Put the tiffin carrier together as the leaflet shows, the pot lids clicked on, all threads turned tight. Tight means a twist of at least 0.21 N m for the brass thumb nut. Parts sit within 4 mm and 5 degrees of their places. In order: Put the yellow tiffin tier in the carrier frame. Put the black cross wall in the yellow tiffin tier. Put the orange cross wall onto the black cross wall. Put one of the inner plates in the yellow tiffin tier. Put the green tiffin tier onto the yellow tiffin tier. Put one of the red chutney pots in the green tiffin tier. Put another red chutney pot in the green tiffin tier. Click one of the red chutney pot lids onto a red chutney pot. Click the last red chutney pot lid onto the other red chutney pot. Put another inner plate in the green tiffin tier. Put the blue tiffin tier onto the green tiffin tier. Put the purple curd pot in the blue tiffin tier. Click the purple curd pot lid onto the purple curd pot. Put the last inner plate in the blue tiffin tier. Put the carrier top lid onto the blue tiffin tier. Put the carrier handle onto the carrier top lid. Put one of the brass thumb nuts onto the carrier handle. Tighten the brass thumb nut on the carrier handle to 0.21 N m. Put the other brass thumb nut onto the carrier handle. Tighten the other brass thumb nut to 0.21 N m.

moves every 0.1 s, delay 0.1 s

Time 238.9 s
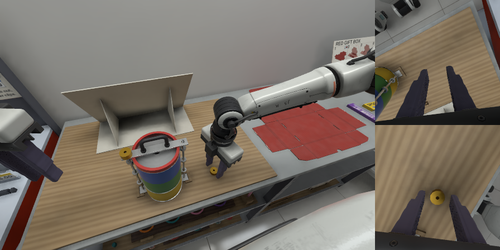C545 R524627319500600500554500416046e593529315 L423579290500600500400500503034e375528234 E479545

hold
R500501500
hold
hold
R500500500500500500464
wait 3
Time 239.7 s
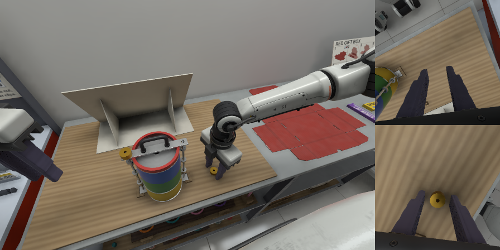C545 R524629319500600500554500416046e593530315 L423579290500600500400500503034e375528234 E479545

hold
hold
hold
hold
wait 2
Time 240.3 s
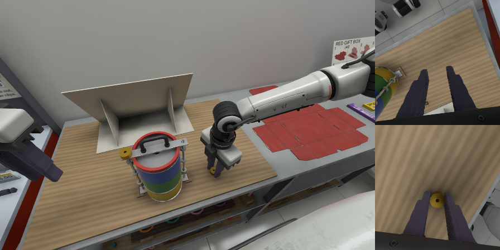C545 R524629319500600500554500416026e593530315 L423579290500600500400500503034e375528234 E479545

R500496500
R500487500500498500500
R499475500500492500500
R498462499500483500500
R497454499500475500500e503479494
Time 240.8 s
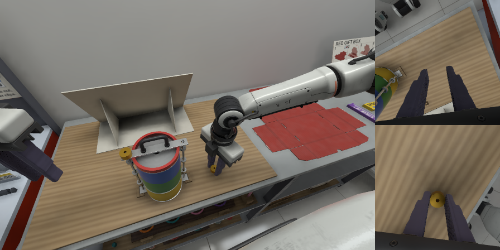C545 R524623319500600500558500419027e594528314 L423579290500600500400500503034e375528234 E479545

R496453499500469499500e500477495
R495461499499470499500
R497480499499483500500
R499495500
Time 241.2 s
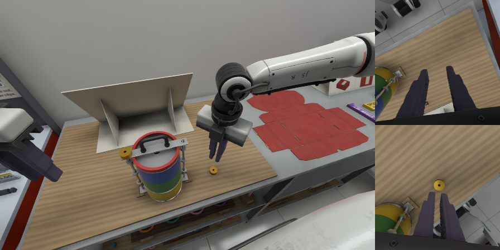C545 R522604318500600500586500449010e595519312 L423579290500600500400500503034e375528234 E479545

hold
R500502500500500500536
R502509500
R503517501
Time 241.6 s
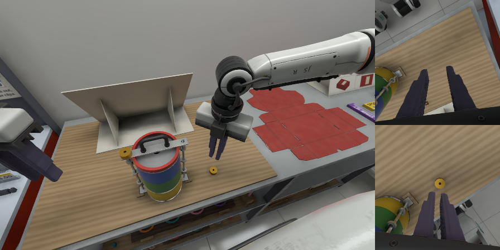C545 R522603318499600500588501453010e596519312 L423579290500600500400500503034e375528234 E479545

R504527502
R504533501500499500500
R502529501
R501521501
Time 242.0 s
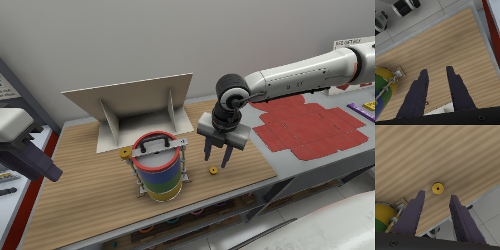C545 R524614319500600500589500454046e596524313 L423579290500600500400500503034e375528234 E479545

R500511500
hold
hold
hold
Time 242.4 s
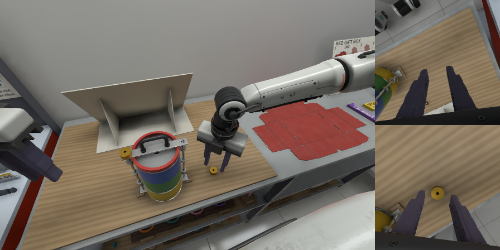C545 R524619319500600500589500454046e595527314 L423579290500600500400500503034e375528234 E479545

R501507500
R501515500500500499500e496503503
R500517500e494504504
R499515500e497504503
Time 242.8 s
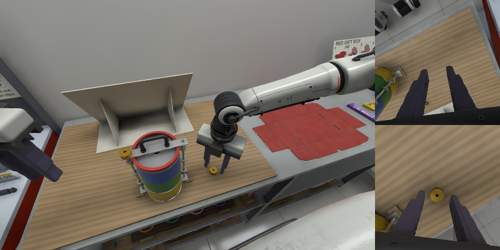C545 R524623319500600500589500454046e594527314 L423579290500600500400500503034e375528234 E479545

R500513500
R500511500
R500506500
hold
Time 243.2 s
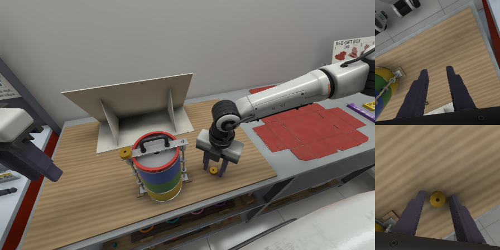C545 R524629319501600500589500454046e592530316 L423579290500600500400500503034e375528234 E479545

hold
hold
R500500500500500500464
hold
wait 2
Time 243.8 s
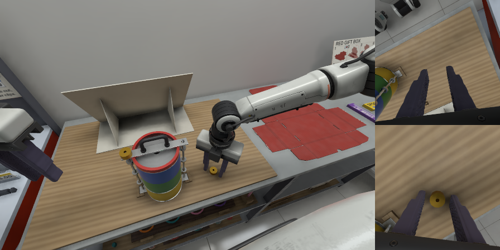C545 R524629319500600500589500454036e592530316 L423579290500600500400500503034e375528234 E479545

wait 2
R500499500
R500492500500499500500
R500482500500497500500
R499468500500492500500
